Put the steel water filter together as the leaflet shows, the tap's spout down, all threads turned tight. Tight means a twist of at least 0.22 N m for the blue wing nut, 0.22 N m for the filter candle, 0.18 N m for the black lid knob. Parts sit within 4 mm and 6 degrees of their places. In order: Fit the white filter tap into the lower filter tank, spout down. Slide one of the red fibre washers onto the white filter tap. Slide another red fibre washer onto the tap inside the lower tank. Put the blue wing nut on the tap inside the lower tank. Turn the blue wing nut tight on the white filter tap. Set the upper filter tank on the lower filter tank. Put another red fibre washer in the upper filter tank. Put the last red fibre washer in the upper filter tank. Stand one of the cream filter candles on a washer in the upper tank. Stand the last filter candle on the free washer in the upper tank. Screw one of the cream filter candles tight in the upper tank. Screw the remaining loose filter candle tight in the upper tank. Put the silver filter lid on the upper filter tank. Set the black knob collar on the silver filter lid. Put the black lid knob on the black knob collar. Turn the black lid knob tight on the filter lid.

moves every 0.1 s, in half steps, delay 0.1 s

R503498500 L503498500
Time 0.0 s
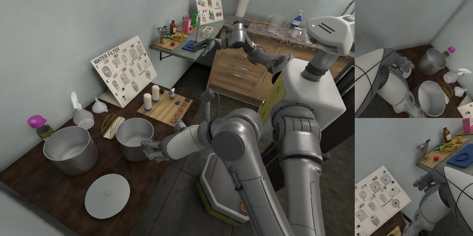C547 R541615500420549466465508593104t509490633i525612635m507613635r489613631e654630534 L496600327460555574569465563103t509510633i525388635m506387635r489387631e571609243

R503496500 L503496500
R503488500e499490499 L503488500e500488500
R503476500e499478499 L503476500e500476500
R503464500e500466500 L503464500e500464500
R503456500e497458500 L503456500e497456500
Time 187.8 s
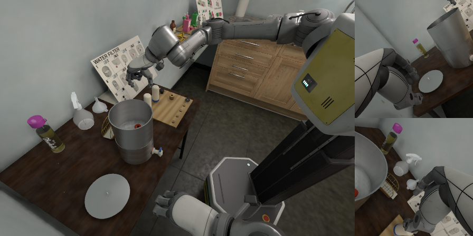C547 R468614403504599510401503513036t513515634i516587635m507547580r489543571e551573465 L506626282466593516584537460028t515472634i525427635m507427635r489427631e612570210

R508528586490522505500t499499500i500498500m500500501r500500501
R507532585492520506500t500499500i500502500
R508540578492518506500
R507546563493516505500
R506550538496510502500e519522512
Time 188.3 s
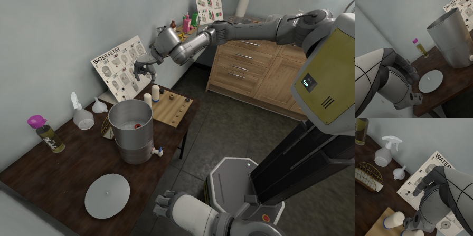C547 R470623424500600501405500530034t513516634i516586635m507547580r489543572e562580476 L506626282466593516584537460028t515472634i525427635m507427635r489427631e612570210

R503546514e508518500
R501528501
hold
hold
hold
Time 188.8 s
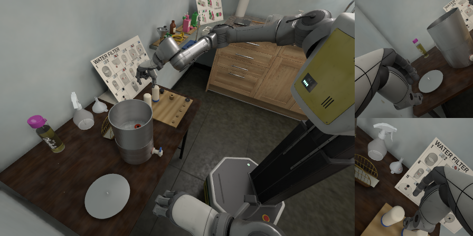C547 R470631427500600500406500533034t513516634i516586635m507547580r489543572e563583477 L506626282466593516584537460028t515472634i525427635m507427635r489427631e612570210

hold
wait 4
R501500501
R501516501
R501536501
R501558501
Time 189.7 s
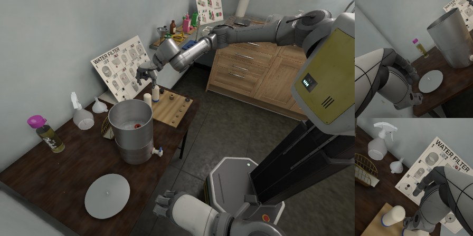C547 R470635427500600500406500533034t513516634i516586635m507547580r489543572e564585476 L506626282466593516584537460028t515472634i525427635m507427635r489427631e612570210

R501570501
R501566501
R501548501
R503532503e500512492
R503520500
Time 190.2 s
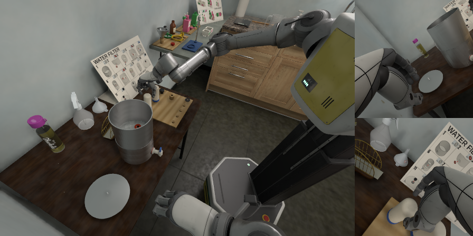C547 R470650427500600500406500533034t513516634i516586635m507547580r489543572e565592473 L506626282466593516584537460028t515472634i525427635m507427635r489427631e612570210

R501510501
hold
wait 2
Rt501503500i500497500
Rt501504500i500495500
Rt501504500i500495500
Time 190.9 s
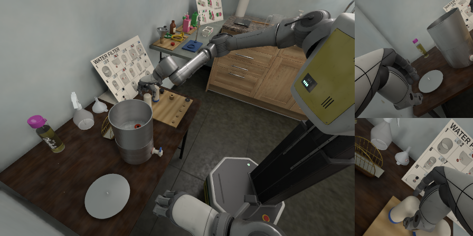C547 R470651427500600500406500533031t513518634i516583635m507547580r489543572e565592473 L506626282466593516584537460028t515472634i525427635m507427635r489427631e612570210

Rt501503500i500495500
Rt501503500i500495500
Ri500495500
Rt501503500i500495500
Rt501504500i500495500
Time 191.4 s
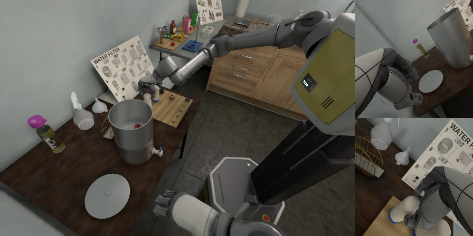C547 R470651427500600500406500533024t514522634i517577636m507547580r489543572e565592473 L506626282466593516584537460028t515472634i525427635m507427635r489426631e612570210

Rt499500500i500499500
Rt501513498i502487497m500500498r500500498
Rt502526493i503475492m500500496r500500497
Rt504535489i505466487
Rt503534489m500500497r500500497
Rt504535488i506466486m500500497r500500497
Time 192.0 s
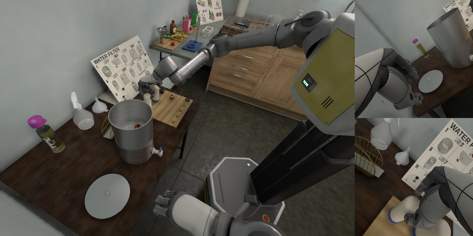C547 R470651427500600500406500533021t514524634i516574635m507547576r489543568e565592473 L506626282466593516584537460028t515472634i525427635m507427635r489427631e612570210

Rt503535488i506466487m500500497r500500497
Rt503535488m500500497r500501497
Rt503535488m500500497r500501497
R501494501t503534488i504465486m500500497r500501497
R501486501t503534488m500500497r500501497
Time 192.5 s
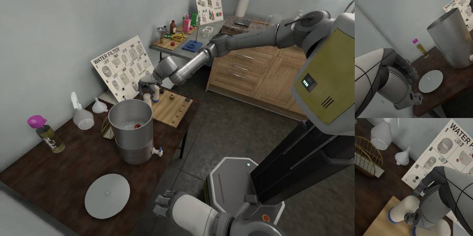C547 R470651427500600500406500533020t514525634i518575635m507547572r489544563e565592473 L506626282466593516584537460028t515472634i525427635m507427635r489427631e612570210

R503474500t503534488m500500497
R504462501t503534488m500501497r500501498
R503436494500502500500t503534488r500501499
R501402482t503534488m500501499r500501499e476456500
R498380463500504500500t503534488e466446490
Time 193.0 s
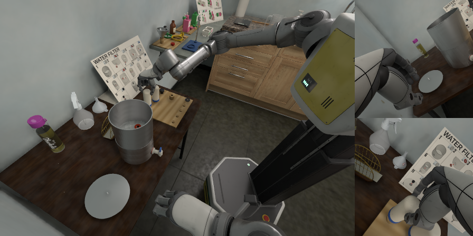C547 R470638425500600500406500534021t514525634i519575635m507548568r489546561e563586474 L506626282466593516584537460028t515472634i525427635m507427635r489427631e612570210

R496374448500504500500t504534488e456448474
R496380436500504500500t504534488e450450460
R495382431500504500500t504534488
R495384428500504500500t504534488
R495386425499504499500t504534488
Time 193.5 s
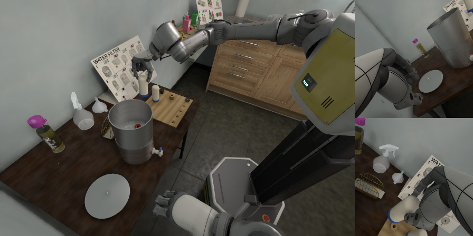C547 R468604407499600500407499538021t514525634i519575635m507548568r489546560e552573465 L506626282466593516584537460028t515472634i525427635m507427635r489427631e612570210

R495394422500504497500t504534488
R495408417501504499500t504534488e454444423
R493428404500504500500t504534488
R491452391t504534488
R490474380500502500500t504534488
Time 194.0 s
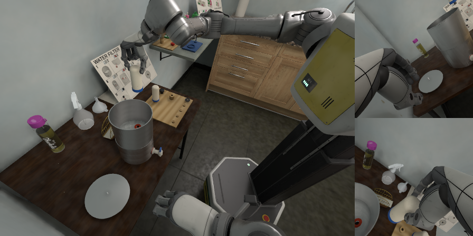C547 R466586384500600500409501540021t514525634i519575635m507548568r489546560e540561444 L506626282466593516584537460028t515472634i525427635m507427635r489427631e612570210

R490490374501502501500t505534488
R491498373500502503500t505534488e483480376
R492504379t505534488e492480381
R494518405499502501500t505534488e500490402
R498540446t505534488
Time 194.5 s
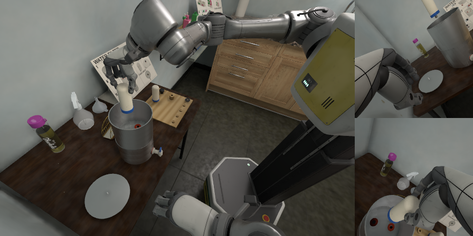C547 R463587353501600501409500542021t514525634i519575635m507548568r489546560e537557414 L506626281466593516584537460028t515472634i525427635m507427635r489427631e612570210

R499540483t505534488
R501524501t505534488
Rt505534488
hold
hold
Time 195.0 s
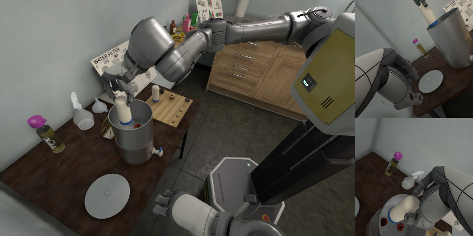C547 R462593350500600500409500542021t514525634i519575635m507548568r489546560e537560412 L506626282466593516584537460028t515472634i525427635m507427635r489427631e612570210

hold
R502518504t506533489i503467487
R502540504501500501500t505530491i502469489
R503564503t505529492i502471490
R504576501501500501500t505527492i503473491
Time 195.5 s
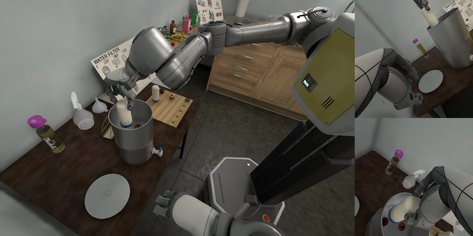C547 R462601350500600501409499542021t514524634i516575635m507548568r489546560e538564411 L506626282466593516584537460028t515472634i525427635m507427635r489427631e612570210

R504582501501500501500
R504576501t505526493i504474492e510538492
R504558501501500501500t505525493i504475492e508526491
R503536503e505516491
R503518503
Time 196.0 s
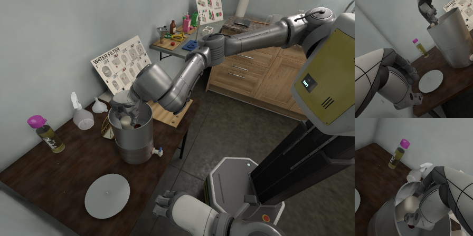C547 R462618350499600502409498542021t514524634i516575635m507548568r489546560e540573411 L506626282466593516584537460028t515472634i525427635m507427635r489427631e612570210

R503510503
R503508503t504524494
R503508503
R503506503
R503504503
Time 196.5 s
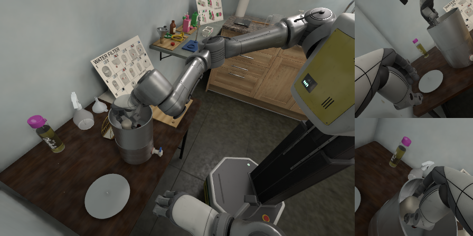C547 R462622350499600502409498542022t514524634i516575635m507548568r489546560e541575410 L506626282466593516584537460028t515472634i525427635m507427635r489427631e612570210

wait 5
R504496504t503524494i504476493
Rt503524494
Rt503524494
Rt503524493i504475492
Rt503524493
Rt502518496i503481495
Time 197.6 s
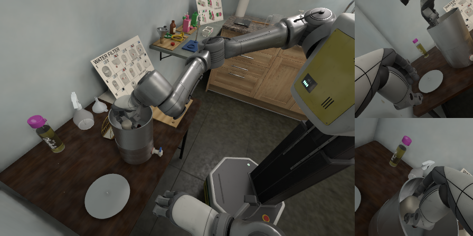C547 R462622350499600502409498542021t514525634i516575635m507548568r489546560e541575411 L506626281466593516584537460028t515472634i525427635m507427635r489426631e612570210

Rt501506499i501493499
Rt500499500i499500500
Ri499501500
R503498503t500499500
Ri500501500
Rt499497500i500502500
Rt499494500i501507500m500499504r500499503
Rt499493500i501508500m500499506r500498506
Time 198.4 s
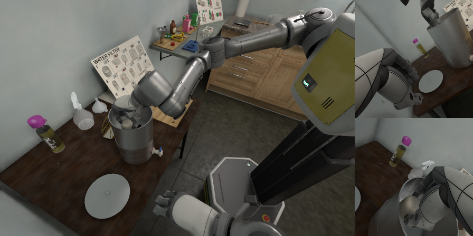C547 R462622350499600502409498542028t514520634i516580636m507548568r489546561e541575411 L506626282466593516584537460028t515472634i525427635m507427635r489427631e612570210

Rt499496500i500505500m500500506r500497507
Rt500499500m500500507r500498507
Rm500500506
Rm500499505r500500503
hold
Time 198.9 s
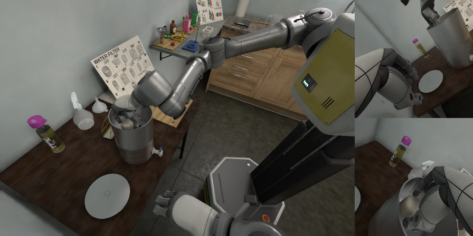C547 R462622350499600502409498542034t513516634i516585636m507547579r489543570e541575411 L506626282466593516584537460028t515472634i525427635m507427635r489427631e612570210

hold
R503488503r500500501
R503472503
R503442506
R503420514
